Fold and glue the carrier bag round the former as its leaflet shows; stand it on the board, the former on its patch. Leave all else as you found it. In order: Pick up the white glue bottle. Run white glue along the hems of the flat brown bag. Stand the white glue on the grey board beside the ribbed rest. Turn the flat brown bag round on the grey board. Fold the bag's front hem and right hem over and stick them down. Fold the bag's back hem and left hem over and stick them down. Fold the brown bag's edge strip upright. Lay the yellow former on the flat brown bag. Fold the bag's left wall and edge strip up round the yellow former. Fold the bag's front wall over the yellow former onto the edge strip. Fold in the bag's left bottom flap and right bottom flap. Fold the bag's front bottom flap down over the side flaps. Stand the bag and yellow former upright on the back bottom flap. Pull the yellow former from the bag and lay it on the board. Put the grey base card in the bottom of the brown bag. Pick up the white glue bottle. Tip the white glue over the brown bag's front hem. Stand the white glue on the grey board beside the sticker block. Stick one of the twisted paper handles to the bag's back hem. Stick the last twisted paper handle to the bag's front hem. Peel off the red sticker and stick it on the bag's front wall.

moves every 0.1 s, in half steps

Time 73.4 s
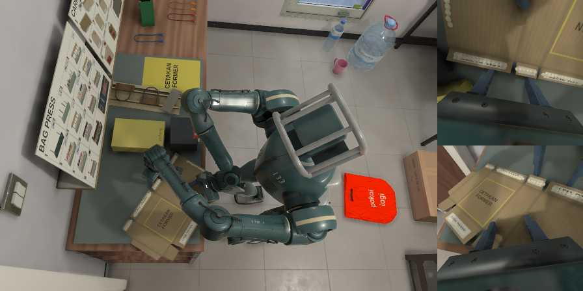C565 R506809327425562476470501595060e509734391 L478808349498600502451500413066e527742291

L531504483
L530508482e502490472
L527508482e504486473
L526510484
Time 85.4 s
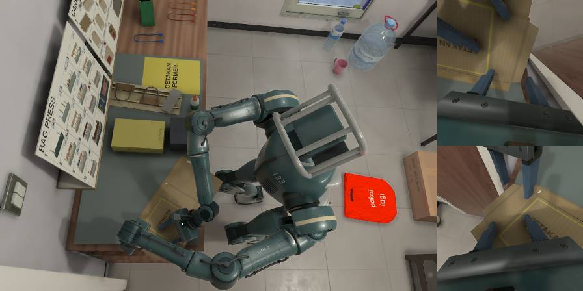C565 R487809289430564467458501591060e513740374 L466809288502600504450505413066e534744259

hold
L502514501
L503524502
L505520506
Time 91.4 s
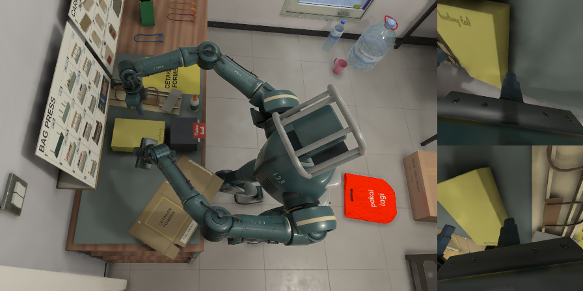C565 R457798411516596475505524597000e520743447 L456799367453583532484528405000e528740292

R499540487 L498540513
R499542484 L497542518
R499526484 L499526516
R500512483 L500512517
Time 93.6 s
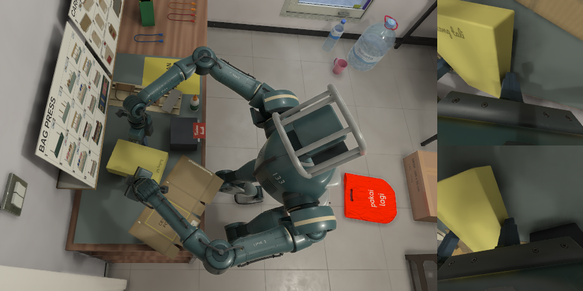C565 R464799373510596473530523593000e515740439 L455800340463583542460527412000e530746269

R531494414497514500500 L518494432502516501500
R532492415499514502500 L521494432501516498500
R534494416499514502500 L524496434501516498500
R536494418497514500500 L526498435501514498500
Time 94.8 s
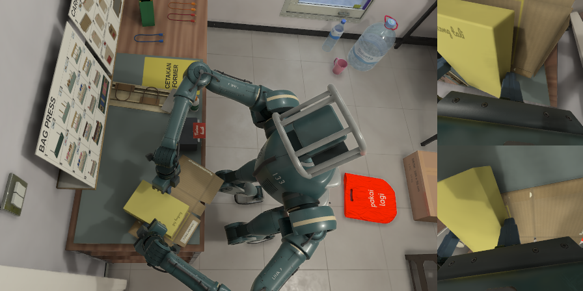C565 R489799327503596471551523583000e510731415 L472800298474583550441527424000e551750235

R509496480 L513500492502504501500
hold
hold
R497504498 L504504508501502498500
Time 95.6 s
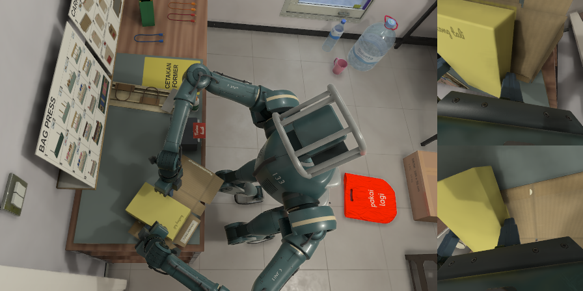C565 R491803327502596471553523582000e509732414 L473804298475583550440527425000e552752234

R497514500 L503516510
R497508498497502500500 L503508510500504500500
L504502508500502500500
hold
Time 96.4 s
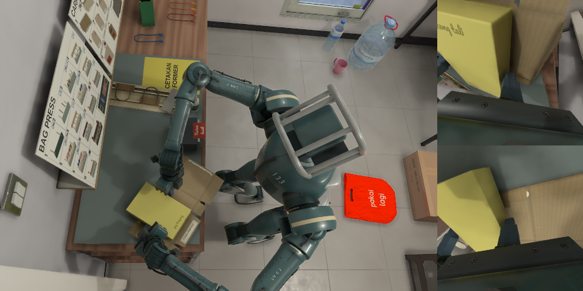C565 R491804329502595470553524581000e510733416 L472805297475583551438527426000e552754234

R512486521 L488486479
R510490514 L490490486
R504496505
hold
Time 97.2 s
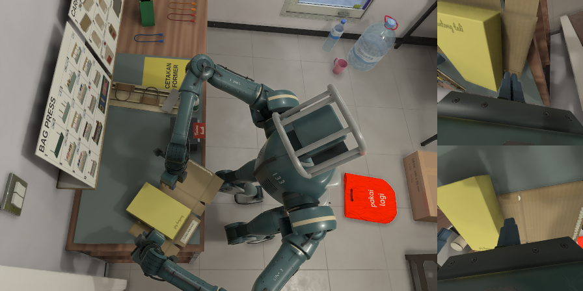C565 R492799335492596475546526585003e512728420 L471799289477587545439523424006e552751234

R499476516515484530520 L502468455477498491507
R498478499517484531500 L497476466478498490500
R499478487517484531524e513454458 L493484471476498488509
R498480474515484530500 L492490480478498487500
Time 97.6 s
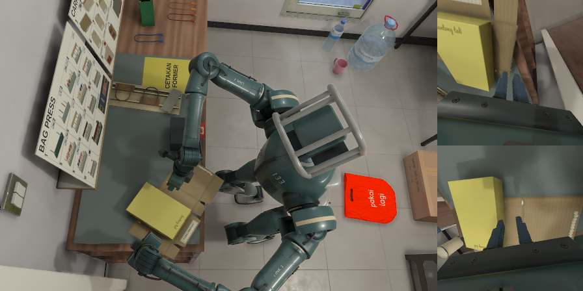C565 R492794334472595484529524592030e515719416 L471794282484594529441514420012e550743237

R497482469515486530518 L489498488477498484505
R499488460518486530500 L486506495477496484500
R498488454518484530510 L487512501477496484503
R497492449518484530500 L487518508477496481500
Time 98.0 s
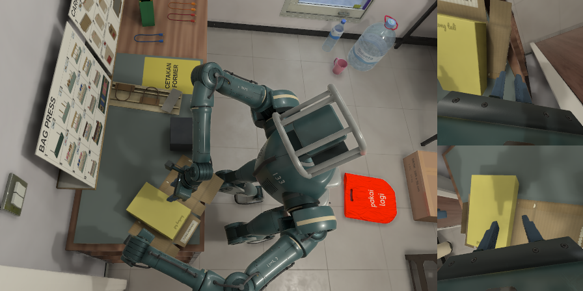C565 R492791325454588491514517597050e517713402 L468795281495599513445508417020e543740246

R496494446517484529500 L485524514477496481500
R497500442518486530500 L485530521476496478500
R495502441518486530500 L486534524476496478500
R496506446518488527500e527502416 L487534530479496481500
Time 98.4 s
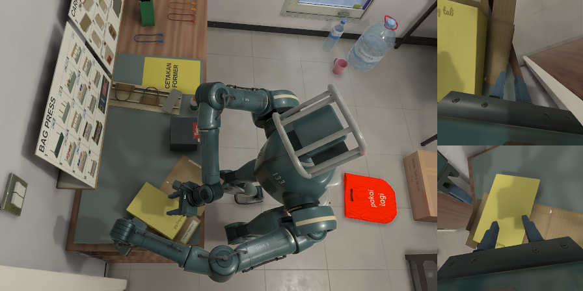C565 R491791313437577496502506600050e521712384 L465802286510599497448503415020e533743264

R497506456515490520500e525504432 L490532528483496483500
R500504473509494511500 L496518517490498490500
L498506506
hold
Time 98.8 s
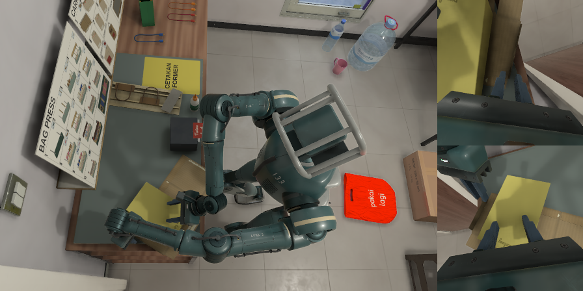C565 R491792308431573498498500600050e525713374 L464805289517598491449501414020e528747277

L499500502500500500500
hold
hold
R500510500 L501510498500500500496
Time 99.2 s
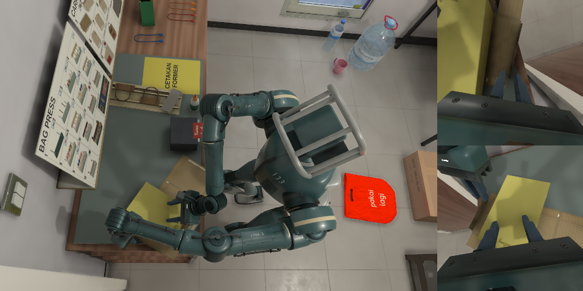C565 R491792309432573498498501600050e525712374 L464805289517598491449501414020e528747278

R500518500500498500500 L501522498500500500494
R500524500 L501528498
R502522501e487520498 L503524500
R502516501 L502514501
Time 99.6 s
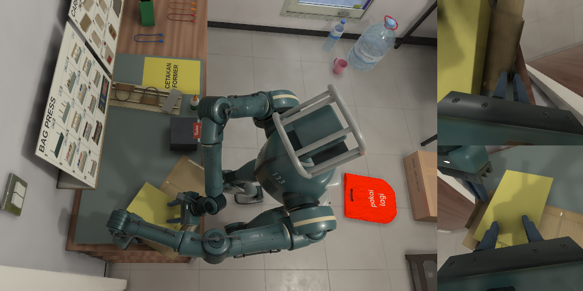C565 R491796309431573498497500600050e523715373 L465810289517598491449501414014e528749277

R500506500 L500506500
R500506500500500500500 L498502499500498500500
L498502499500498500495
hold
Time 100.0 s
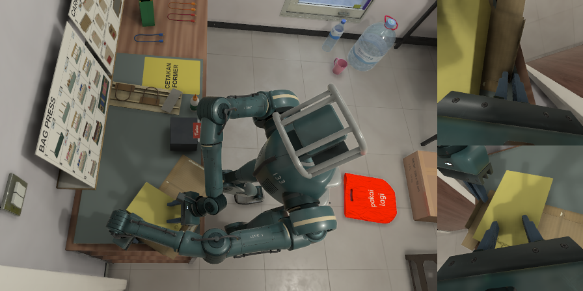C565 R491796309431572498497500600050e523716373 L465811289517598491450501414009e528750277

L500500500500500500497
L500500500500500500497
hold
L500500500500500500497
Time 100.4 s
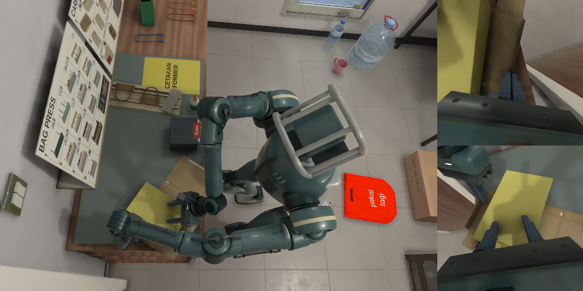C565 R491796309431572498497500600050e523716373 L465811289517598491450501414001e528750276

hold
hold
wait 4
L500498500497500500500
L500490503488500506500
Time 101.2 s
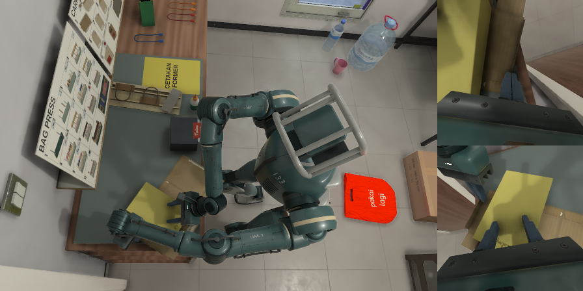C565 R491796309431572498497500600050e523716373 L465810289516598490450500414000e528749276

L504478505479500512500
L504472508475500514500
L506472509475500514500e504460498
L508474513475500514500
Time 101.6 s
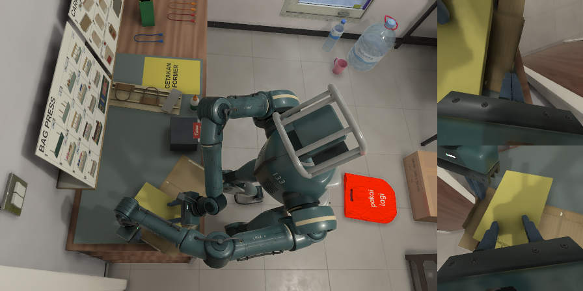C565 R491796309431572498497500600050e523716373 L465805290507596474450480415000e530742274

L510476517474500516500
L511478520472500515500
L509482519475500514511
L506488512484500509500
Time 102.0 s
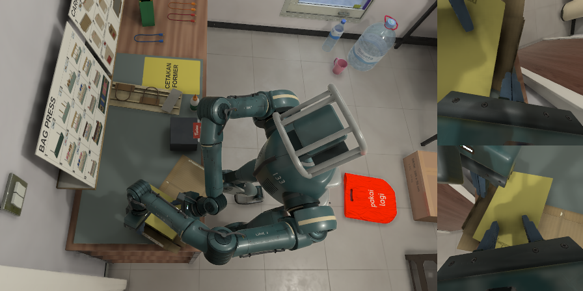C565 R491796309431572498497500600050e523716373 L467800294496589455454459422000e530736276

hold
hold
hold
hold
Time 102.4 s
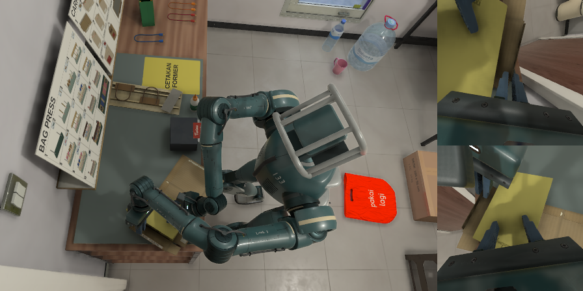C565 R491796309431572498497500600050e523716373 L468800294495588453454456423011e530735277

L499502502501500498509
hold
L500500500503500500512
L500492497511498495500
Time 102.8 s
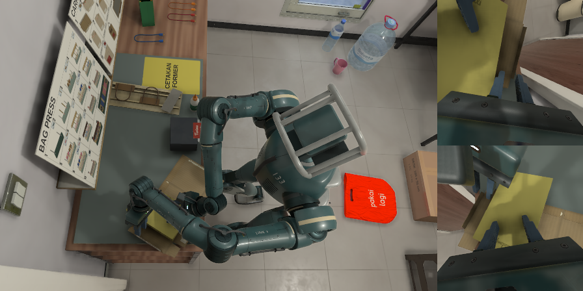C565 R491796309431572498497500600050e523716373 L468800294495589454454457422029e530736277

L495486494517492493506
L493490493519480497500
L491498496518472503504
L491502496515468506500
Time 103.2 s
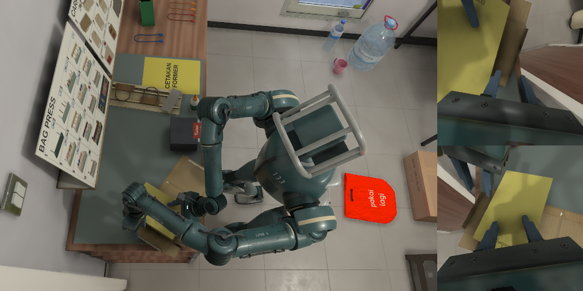C565 R491796309431572498497500600050e523716373 L467798293502594465464468412039e530737275

L490502498513466506503
L490504498513466506500
L490504498513466506504e500504500
L488502496513466506500
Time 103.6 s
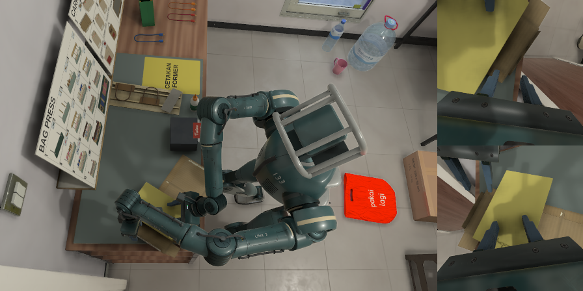C565 R491796309431572498497500600050e523716373 L465799293505597475488476404046e530739275

L488500496513466506503
L490502498514466508500
L490502498514466508504
L488504496513466506500
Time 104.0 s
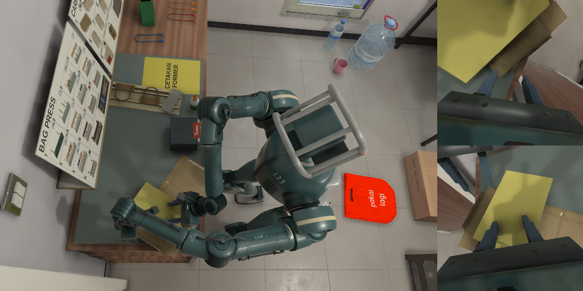C565 R491796309431572498497500600050e523716373 L462799292505599486514485402053e530740273

L488504496513466506503
L488502496513466506500
L488500496514468508504
L487502498514468508500
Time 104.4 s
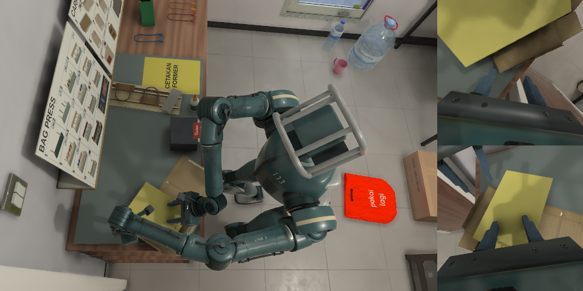C565 R491796309431572498497500600050e523716373 L460799292502600496538496407060e530742271

L488506496513468506500
L490524503512476504500e501508491
L495542507509488501500
L499554512508496499500
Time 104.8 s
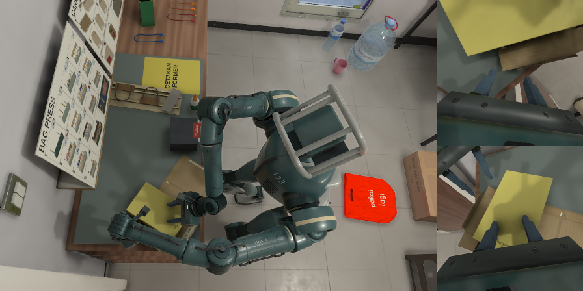C565 R491796309431572498497500600050e523716373 L458803292499600504553504415060e531744269

L504550515510500500500
L509524519513502499500
L511492520516502499500
L508474520519502497500
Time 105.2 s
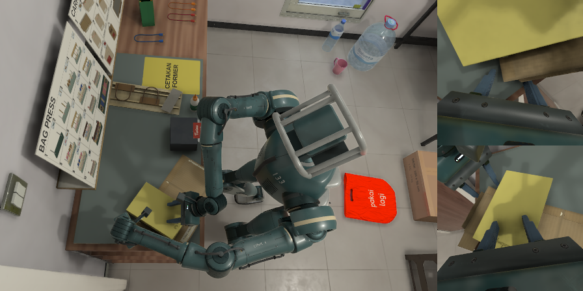C565 R491796309431572498497500600050e523716373 L459808295500599513553511416060e531747266

L506468519525502496500
L506468519525502496500
L509468519519502497500
L514476525511502498500
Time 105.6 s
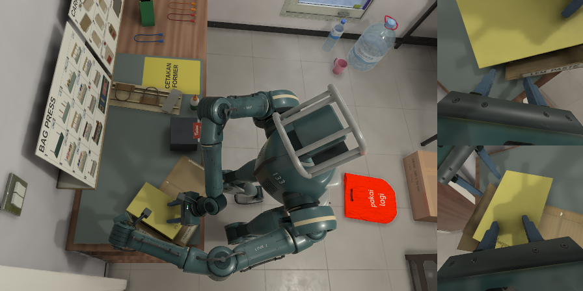C565 R491796309431572498497500600050e523716373 L461802299503596529552523418060e532747264

L517488531
L517500531501500498500
L513508524
L506508512
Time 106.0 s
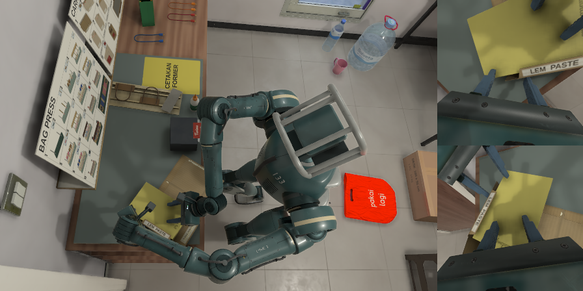C565 R491796309431572498497500600050e523716373 L464800305503595530552524418060e533746262

hold
hold
L502506501
hold
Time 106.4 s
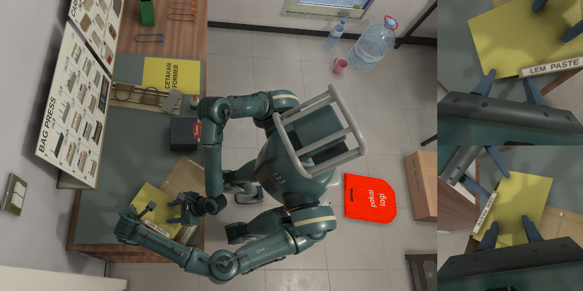C565 R491796309431572498497500600050e523716373 L464800305503595531552525418060e533746262

R500502500
R500486500
R503470502496502495500
R515468510489508488500
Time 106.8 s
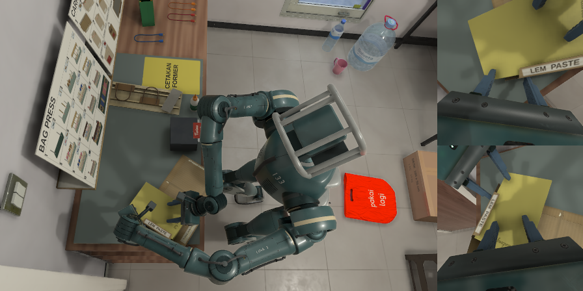C565 R492794309432573497497501600050e523714375 L464801305503595531552525418060e533746262

R526482518484514481503
R540494526482518477500
R550500533481520475506
R559506541481522475500
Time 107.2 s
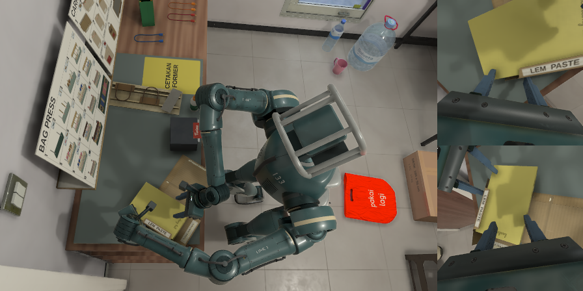C565 R499791314443582495510513599058e521712384 L464801305503595531552525418060e533746262

R564510545484522474504
R570514547486520475500
R572518550487522474505
R575520553487522474500e493500544
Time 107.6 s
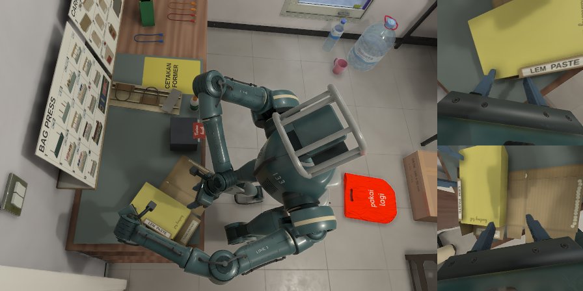C565 R513794324458591493528520594067e519712394 L465801305503595531552525418060e533746262

R574522552488524475503
R572524548488524475500
R568526545490524473500
R562526541492524473500
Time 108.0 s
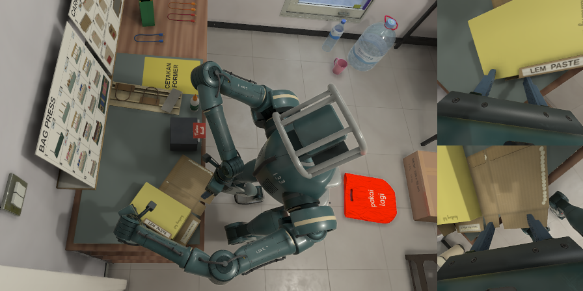C565 R528798334474596490548521585070e517714403 L465801305503595531552525418060e533746262

R555528536494524474500
R545528529494524474500
R534526521496522475500
R519516511497514483500
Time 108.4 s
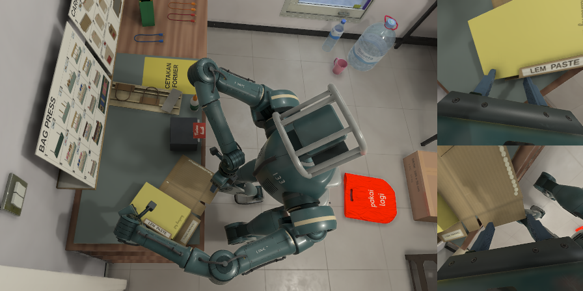C565 R538804340491599489565514575070e514719409 L465801305503595531552525418060e533746262

hold
hold
hold
R498510499
R498520499e498504489
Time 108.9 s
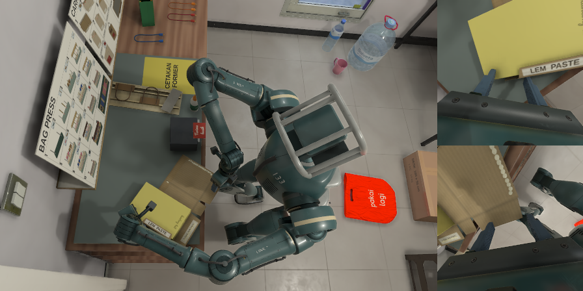C565 R539805341493599489567513573070e513720410 L465801305503595531552525418060e533746262

R500524497
R498522496
R496514492
R492504487
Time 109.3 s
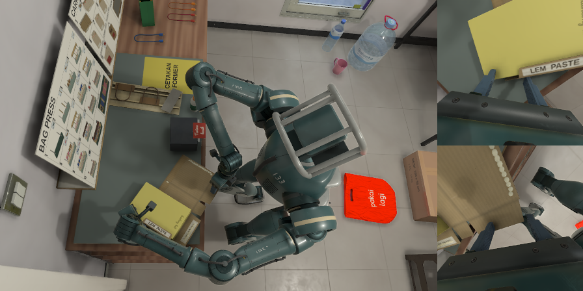C565 R538810340493599489567513573070e513722407 L465801305503595531552525418060e533746262

R494490488
R497478493500500500497
R498470496
R493466495500500500497
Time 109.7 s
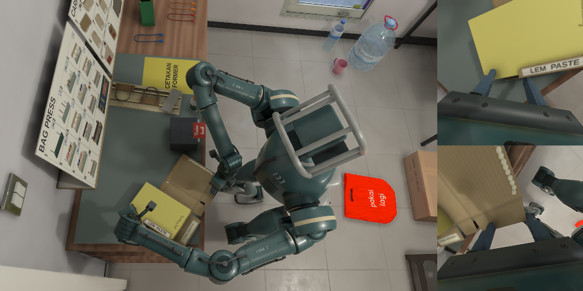C565 R538806338494599489567512573067e513721408 L465801305503595531552525418060e533746262

R493462495
R491456491499500502497
R491452489
R490450483499498502497
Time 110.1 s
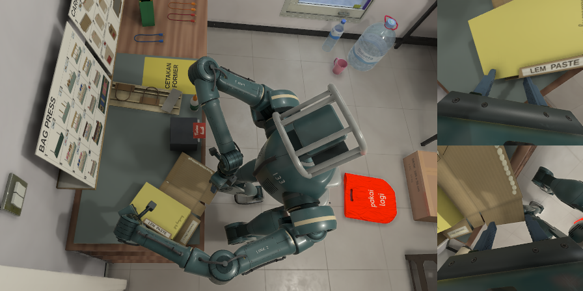C565 R537797337494599489567512574061e515717410 L465801305503595531552525418060e533746262

R486450478498496503500e512478504
R481454475495492504497e512482501
R475462473494484505500
R471470472494480508497
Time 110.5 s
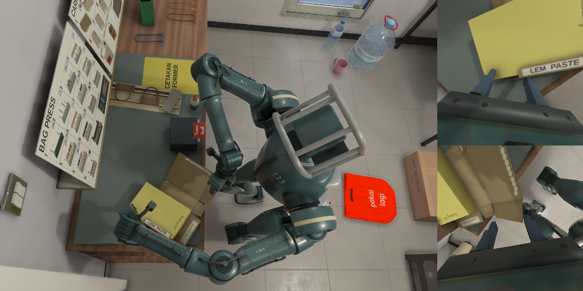C565 R533788332492599486562516577056e517714410 L465801305503595531552525418060e533746262

R466476471494478508500
R463478472495478507497
R473486483497486505500
R490496493500496503497
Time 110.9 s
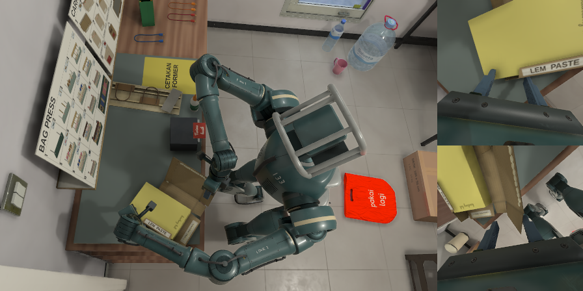C565 R527783327490598481550521584050e516715410 L465801305503595531552525418060e533746262

hold
R500502500500500500497
hold
R500500500500500500497
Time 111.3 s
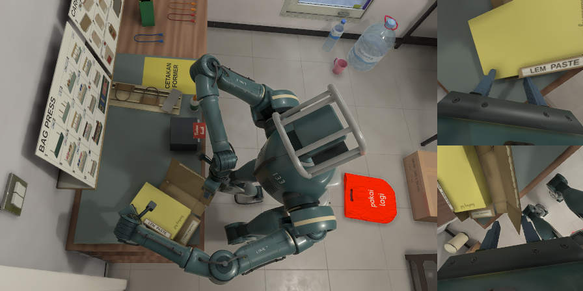C565 R527783327489598482549521584044e516715410 L465801305503595531552525418060e533746262

R500500500
R500500500500500500497
hold
R500500500500500500497
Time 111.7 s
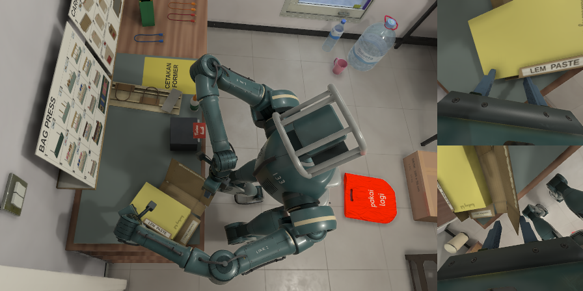C565 R527783327489598482549521584038e516715410 L465801305503595531552525418060e533746262

hold
R500500500500500500497
hold
R500500500500500500497
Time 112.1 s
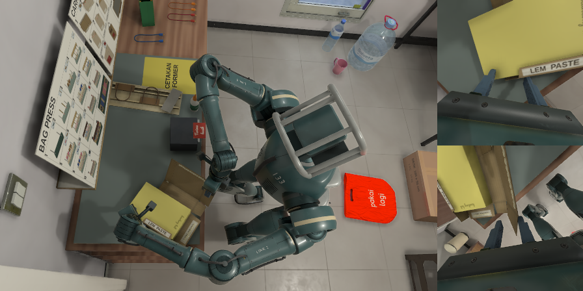C565 R527783327489598482549521584032e516715410 L465801305503595531552525418060e533746262

hold
R498500499500500500497
hold
R500500500500500500497
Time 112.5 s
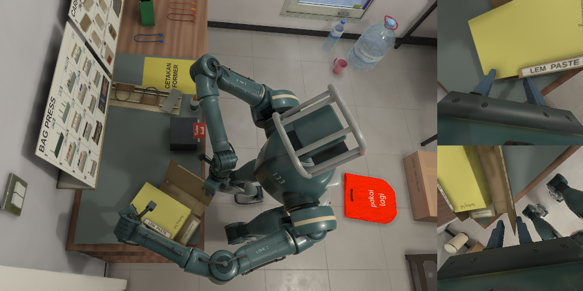C565 R527783327489598482549521584026e516715410 L465801305503595531552525418060e533746262

hold
R500500500500500500497
hold
R498500499500500500497
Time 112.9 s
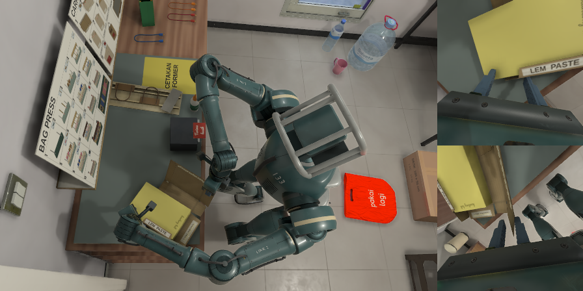C565 R527783327489598482549521584020e516715410 L465801305503595531552525418060e533746262

hold
R500502500500500500497
hold
R500500500500500500497
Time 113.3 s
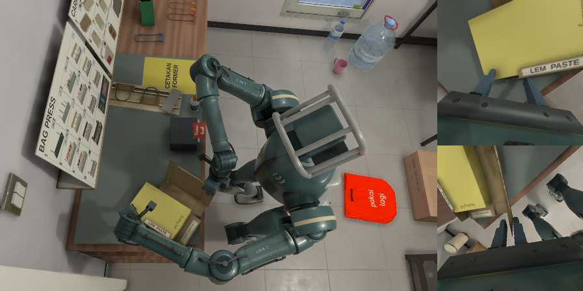C565 R527783327489598482549521584014e516715409 L465801305503595531552525418060e533746262

hold
R500500500500500500497
hold
R500500500500500500497
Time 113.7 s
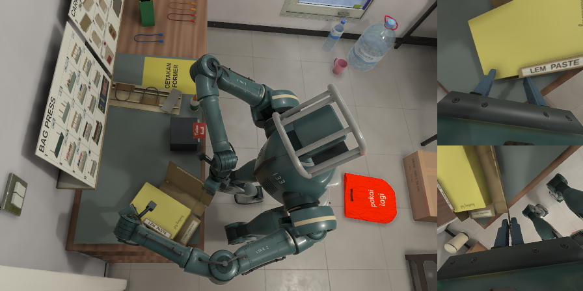C565 R527783327489598482549521584007e516715409 L465801306503595531552525418060e533746262

hold
hold
hold
hold
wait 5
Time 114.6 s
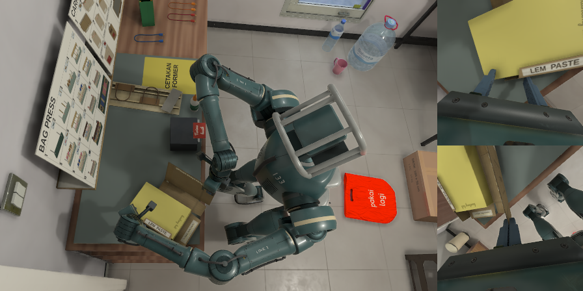C565 R527783327489598481549522584001e516715410 L465801306503595531552525418060e533746262

R492488490510500492500
R486474478518500488500
R483468471522500486500
R483470469521500488500
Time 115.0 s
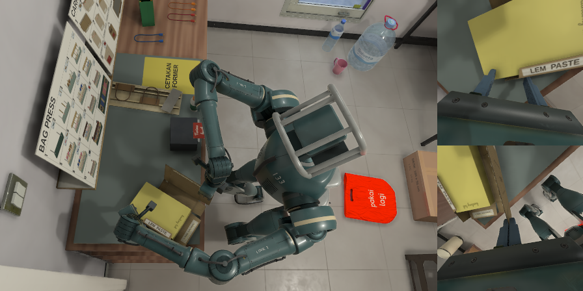C565 R525779323495599491550510586000e516715403 L465801306503595531552525418060e533746262

R481476467520500489500
R479480463517500490500
R478482462516500491500
R480486466513500492500
